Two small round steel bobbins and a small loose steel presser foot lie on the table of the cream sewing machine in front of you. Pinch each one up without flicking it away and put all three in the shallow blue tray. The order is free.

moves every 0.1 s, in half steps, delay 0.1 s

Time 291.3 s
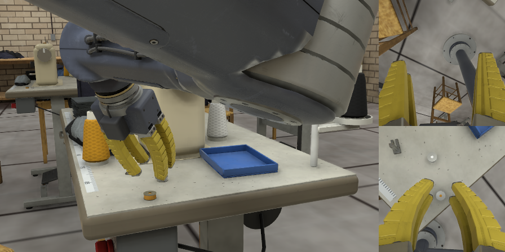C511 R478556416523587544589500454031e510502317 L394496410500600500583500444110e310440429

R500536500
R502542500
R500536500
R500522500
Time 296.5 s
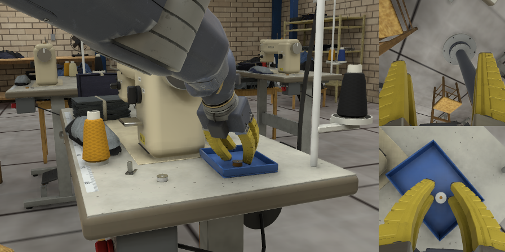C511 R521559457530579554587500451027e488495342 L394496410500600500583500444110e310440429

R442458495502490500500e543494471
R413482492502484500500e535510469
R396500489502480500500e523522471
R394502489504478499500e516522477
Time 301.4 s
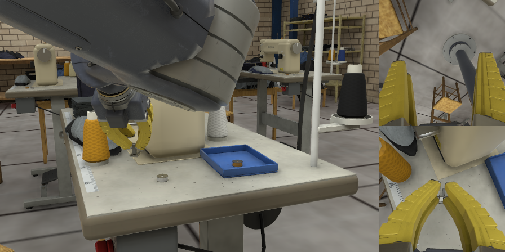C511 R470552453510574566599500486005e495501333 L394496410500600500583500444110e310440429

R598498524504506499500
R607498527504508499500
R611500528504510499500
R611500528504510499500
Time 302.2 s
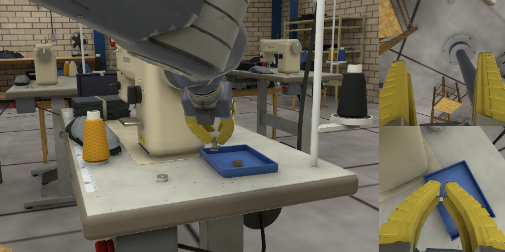C511 R513553463516571568597501476005e492495339 L394496410500600500583500444110e310440429

R528542507502502498500
R511530502502502498510
R500518500
hold
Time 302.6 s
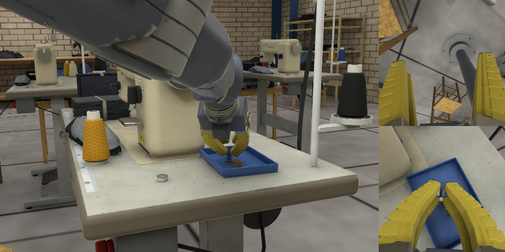C511 R517559464518570569597500475005e485496343 L394496410500600500583500444110e310440429

hold
hold
hold
hold
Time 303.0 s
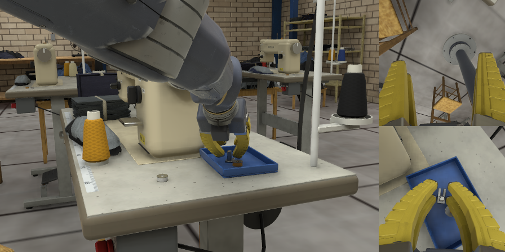C511 R517560464518571569597500475017e485497343 L394496410500600500583500444110e310440429

hold
R500486500
R496472499498498500513
R477460484494494501500
R451462466490490502500e569488456
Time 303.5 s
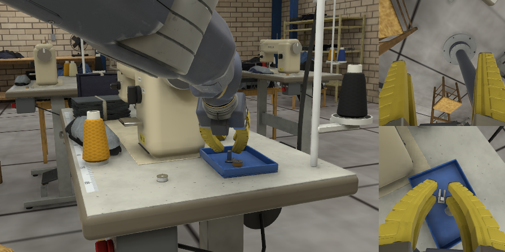C511 R514555463516572568597500477024e490495340 L394496410500600500583500444110e310440429

R430476450482484501500
R416496441474476503500
R409508438470474504500
R411512437470474504500
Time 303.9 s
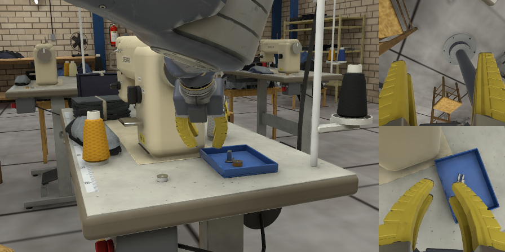C511 R498553452507582557600498491032e500494332 L394496410500600500583500444110e310440429

R412512441472476505500e511490494
R421512446476480504500
R444508460484486503500
R463506474
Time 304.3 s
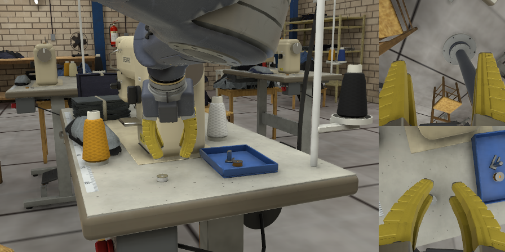C511 R483555441499589545600499504032e503493331 L394496410500600500583500444110e310440429

R482504489
hold
hold
R500500500
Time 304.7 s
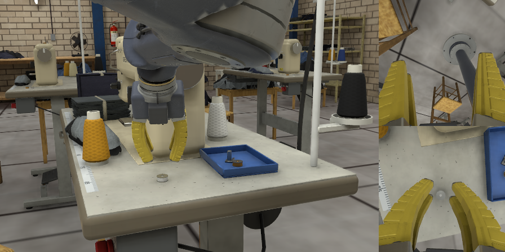C511 R481555440498590544600500505032e503493330 L394496410500600500583500444110e310440429

R500502500
R500510500
R500522500
R500536500
R500544500
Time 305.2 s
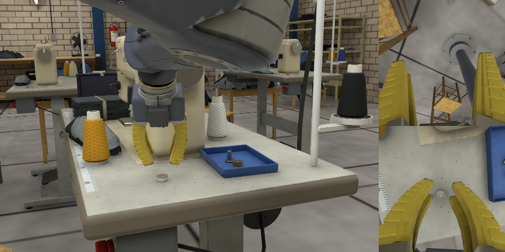C511 R481558440497590544600500505032e502496330 L394496410500600500583500444110e310440429

R500536500
R500522500
R502510500
hold
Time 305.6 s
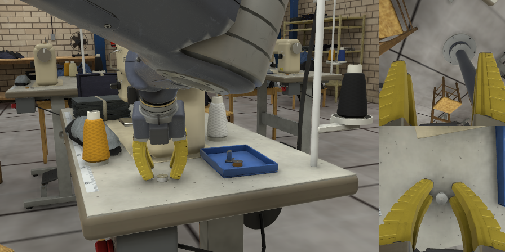C511 R481565440497590544600500506031e500499330 L394496410500600500583500444110e310440429

R502502500500500500490
R502502500500500500490
R502502500500500500490
hold
hold
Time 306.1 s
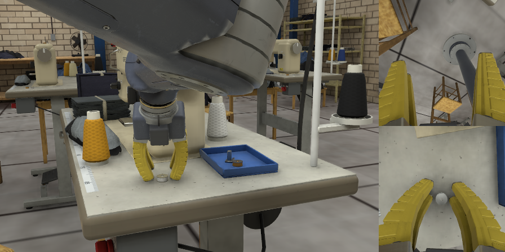C511 R481565440498590544600500506028e500499330 L394496410500600500583500444110e310440429

R500502500500500500496
hold
hold
hold
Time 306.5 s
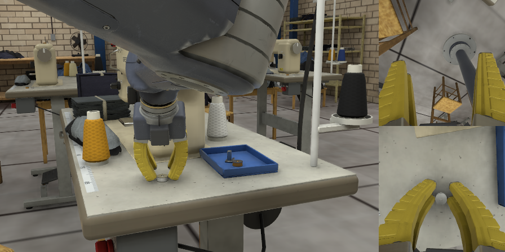C511 R481565440498590544600500506022e500499330 L394496410500600500583500444110e310440429

R500494500
R500484500
R500466500
R500454500
R500458500
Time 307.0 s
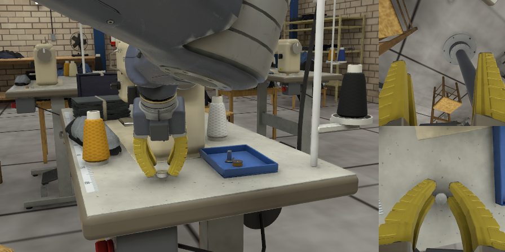C511 R481560440498590544600500506022e502496330 L394496410500600500583500444110e310440429

R500472500
R498486500
hold
hold
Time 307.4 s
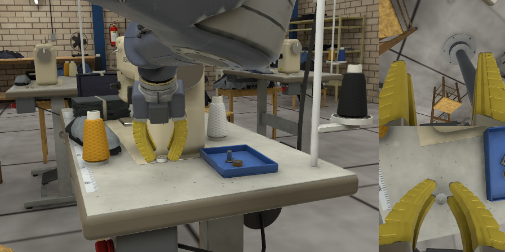C511 R481555440498590544600500506022e503494330 L394496410500600500583500444110e310440429

hold
R513498504
R530498509502502500500
R558494518504502497500
